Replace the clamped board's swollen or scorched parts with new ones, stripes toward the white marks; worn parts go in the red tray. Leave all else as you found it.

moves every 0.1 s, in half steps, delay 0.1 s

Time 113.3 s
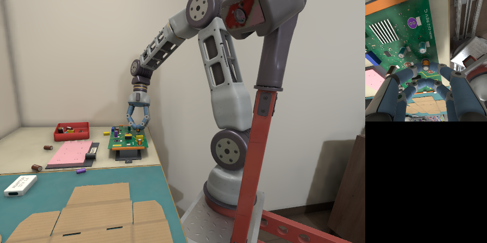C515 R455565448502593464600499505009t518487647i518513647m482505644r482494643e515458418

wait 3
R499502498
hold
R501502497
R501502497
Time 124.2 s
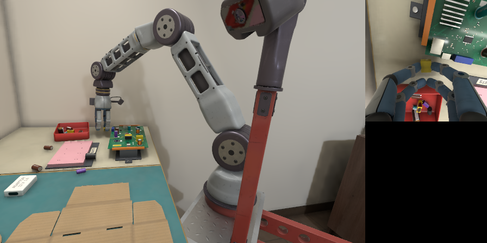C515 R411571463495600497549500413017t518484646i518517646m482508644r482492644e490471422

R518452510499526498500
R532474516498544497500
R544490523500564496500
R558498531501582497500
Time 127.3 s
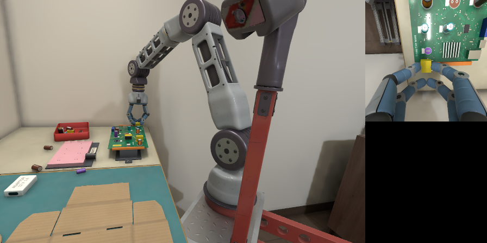C515 R447569482499600502404499473017t518484646i518517646m482508644r482492644e510462424

R501504502493500500500
R501504502492500498500t500499500i500502500m500502500r500498500
R500500500i500502500m500502500r500498500
R499482498505500501500t500495500i500505500m500506500r500494500
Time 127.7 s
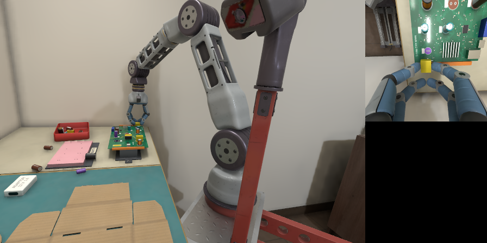C515 R447569482500600497404499473020t518482647i518518646m482509644r482492644e509463426

R501464497513502506500t500495500i500507501m500510502r500489502
R503464498510508508500t500497500i500504500m500511502r500489502
R509478499499518514500t500501500i500501500m500507502
R517494502487536526500t500499500m500506501r500494501
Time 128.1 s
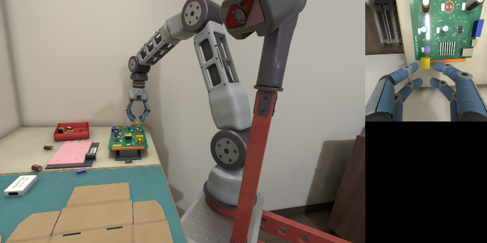C515 R447564482497600502403497475030t518477647i518523647m482517645r482483645e512460423

R523502500478554538500i500501500m500504501r500496501
R529510502467568547500
R531510501456576551500m500503500r500498500
R533514501446576550500t500499500
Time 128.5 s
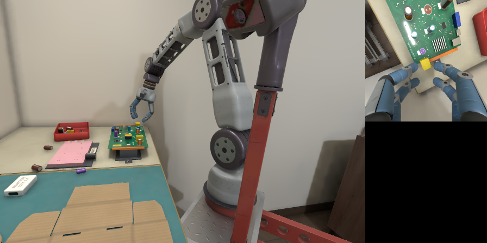C515 R451564482471595493405472513031t518477647i518524646m482522647r482477646e522457422

R533514501439572550500t500499500i500501500m500502500r500498500
R532512502431564548500
R530512503426556544500t500499500
R525512504429546537500
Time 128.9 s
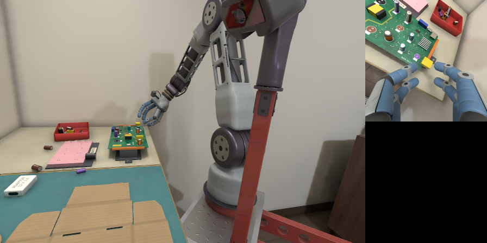C515 R457566482433572481440463572033t518476647i518525646m482524646r482476646e529458429

R523510503438536532500
R514512501451524524500
R506518499465514516500
R493530495480506509500
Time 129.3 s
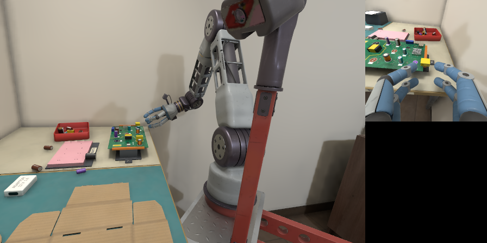C515 R462568482413544476470492595034t518475647i518525646m482525647r482475646e532464442

R480538493491502505500
R472530491
R469516490
R470508492
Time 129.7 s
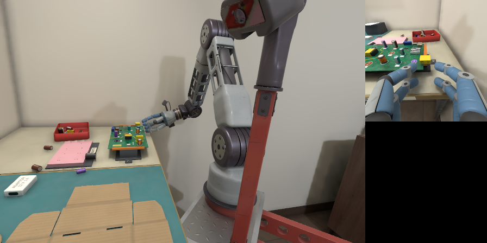C515 R458574481411537475473500596034t518475647i518525646m482525647r482475646e528469450

R474506492
R485502495
hold
hold
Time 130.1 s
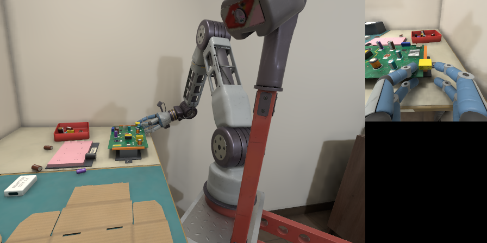C515 R453575479411537475472500596034t518475647i518525646m482525647r482475646e525470450

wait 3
R499500498
Rt500502500i500499500m500498500r500501500
R501500497t500505500i500495500m500495500r500505500
Rt500505500i500492500r500508500
R500500500t500505500i500495500m500495500r500505500
Rt500505500i500495500m500495500r500505500
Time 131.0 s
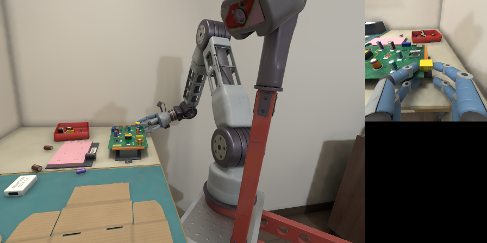C515 R453575479411537475473500596027t518479647i518521646m482521647r482479646e525470450

Rt500501500i500501500m500495500r500504500
Rt500503499i500496499m500497499r500503499
Rt500506497i500490496m500494497r500507497
Rt500507497i500488496m500493497r500508497
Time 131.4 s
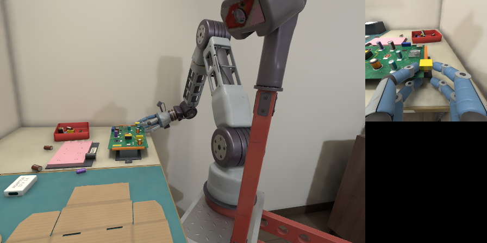C515 R453575479411537475472500596024t518480647i518520647m482516646r482484646e525470450

Rt500508497i500487496m500493497
Ri500488497m500496499
hold
hold
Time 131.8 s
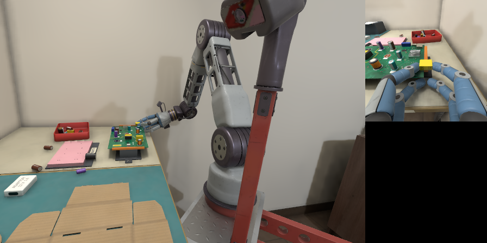C515 R453575479411537475472500596021t518481646i518519646m482509643r482491644e525470450

R513492502t500512496i500482493m500494497r500507497
R525484506499502498500t500517493i500475488m500486493r500514493
R534480510501502495500t500518493i500474488
R534480510505502488500t500518493m500488494r500512494
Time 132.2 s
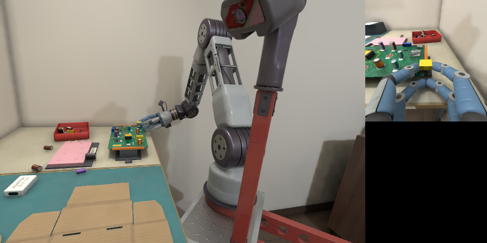C515 R456574479411538475473500596021t518482646i518518646m482507642r482494642e527469448

R526472505514502476500
R517462502519504466500
R512456500519506466500
R507458500514506473500
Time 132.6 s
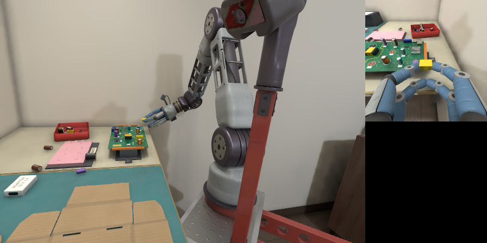C515 R461568481418553481475496597020t518482646i518518646m482506642r482495642e532461436

R503468501507502484500
R500476500
R498476492495504496500
R495474480489508490500
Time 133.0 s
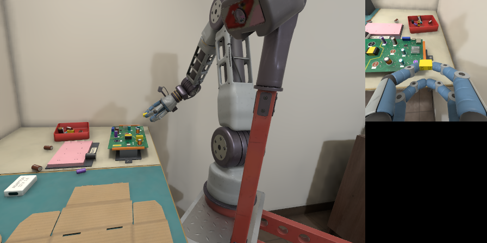C515 R463561481425565486476493597020t518482646i518518646m482506642r482495642e534456424

R490482459479514480500
R483492440469522472500
R479498424462530462500
R477500414459536457500
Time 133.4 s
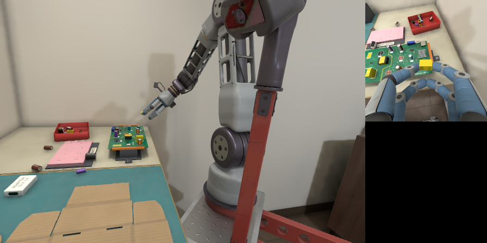C515 R461558473432572484487509599020t518482646i518518646m482506642r482495642e535453415

R478498411459540454500
R478498411463544452500
R476498412464544451500
R475498410469546451500
